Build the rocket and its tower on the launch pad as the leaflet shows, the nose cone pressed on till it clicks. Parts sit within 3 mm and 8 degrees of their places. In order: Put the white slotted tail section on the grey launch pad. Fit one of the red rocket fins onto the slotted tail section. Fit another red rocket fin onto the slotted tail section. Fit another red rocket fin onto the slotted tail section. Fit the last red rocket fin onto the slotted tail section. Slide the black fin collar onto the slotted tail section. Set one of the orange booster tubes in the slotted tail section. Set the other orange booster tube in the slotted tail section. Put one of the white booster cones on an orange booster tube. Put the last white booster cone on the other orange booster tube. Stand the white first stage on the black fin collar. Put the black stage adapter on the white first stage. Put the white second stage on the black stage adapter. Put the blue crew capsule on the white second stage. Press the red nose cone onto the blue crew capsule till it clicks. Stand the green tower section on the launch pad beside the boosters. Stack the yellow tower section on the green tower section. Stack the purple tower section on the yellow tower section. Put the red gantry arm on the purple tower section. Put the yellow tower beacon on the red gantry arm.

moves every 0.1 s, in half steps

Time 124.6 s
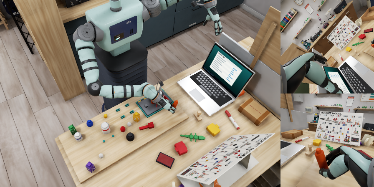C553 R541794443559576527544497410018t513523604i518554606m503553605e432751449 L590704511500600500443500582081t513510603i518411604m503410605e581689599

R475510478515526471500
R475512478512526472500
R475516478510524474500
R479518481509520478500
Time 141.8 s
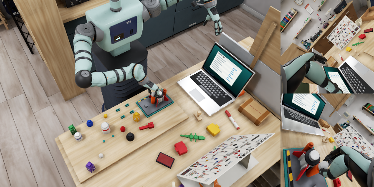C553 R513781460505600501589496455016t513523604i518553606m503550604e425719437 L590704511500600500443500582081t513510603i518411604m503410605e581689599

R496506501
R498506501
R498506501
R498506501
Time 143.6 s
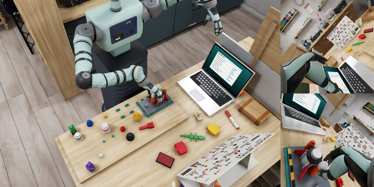C553 R512784460505600501589496455027t512518605i518558606m503556605e425721437 L590704511500600500443500582081t513510603i518411604m503410605e581689599

R490478493t500484500i500517500m500518501
R468484467498504499500t500484500i500516499m500517500
R443494439498510501500t501490500
R424502419497518503500
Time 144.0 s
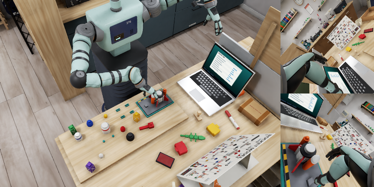C553 R506782452505600500587496451064t512500605i518577605m503577605e416718437 L590704511500600500443500582081t513510603i518411604m503410605e581689599

R415506408497524503500i500502500e422482504
R412508405498528501500m500501500e424482509
R414510405498530501500
R414512403498532501500
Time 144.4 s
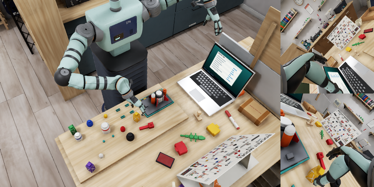C553 R487784431503600497576496435068t513499605i518579605m503579605e399715438 L589703511500600500443500582081t513510603i518411604m503410605e581689599

R414512403500532500500
R416512404500532500500
R416512404500532500500e465490512
R414514405499532502500e469492512
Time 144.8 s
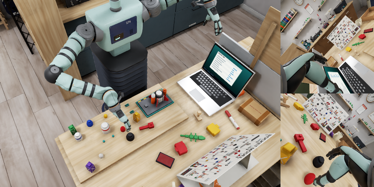C553 R469788409503600497557496418068t513499605i518579605m503579605e388713441 L590704511500600500443500582081t513510603i518411604m503410605e581689599

R414512405498532501500e479496508
R416512404498532499500
R417514406498530499500
R423516414498524501500
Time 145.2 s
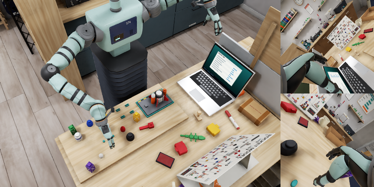C553 R450791387502600496536496407068t513499605i518579605m503579605e384713443 L590704511500600500443500582081t513510603i518411604m503410605e581689599

R433516425499516502500
R452512446500508500500
R472508469498504499500
R488504486
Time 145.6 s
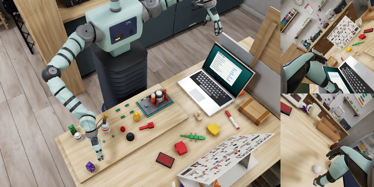C553 R439795374502600497529496404068t513499605i518579605m503579605e384715443 L589704511500600500443500582081t513510603i518411604m503410605e581689599

hold
hold
hold
hold
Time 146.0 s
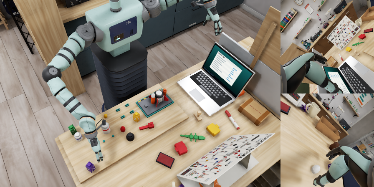C553 R439795373502600496528496404068t513499605i518579605m503579605e385716443 L589704511500600500443500582081t513510603i518411604m503410605e581689599

hold
R501496504
hold
hold
hold
